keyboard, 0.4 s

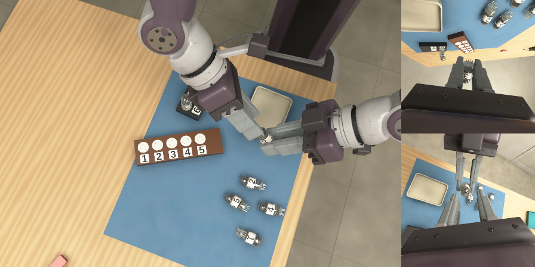R 81 581 189, 58 73 -37, 4 -48 -88, 36. L 123 636 169, -78 62 -1, -22 -29 -93, 21. Camera 756, 0 96 28, 100 1 0

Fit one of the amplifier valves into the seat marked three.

R> d11 f21 s2 l1 L> x6
